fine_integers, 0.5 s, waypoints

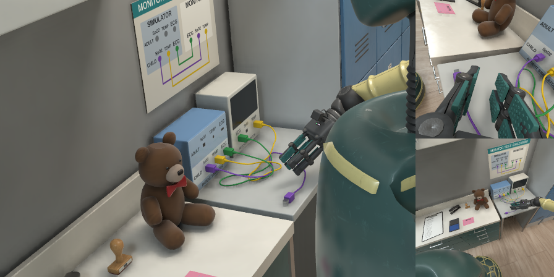R 733 -243 78, 6 84 -53, 100 -7 0, 29. Base. Camera -630 702 905, 81 -42 -41, -49 -86 -10
73340,-24329,7759,-16718,-15645,-9230,2911,0,0,0

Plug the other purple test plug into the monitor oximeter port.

68657,-22289,5608,-13575,-16060,-8721,2911,-7,-1,-3
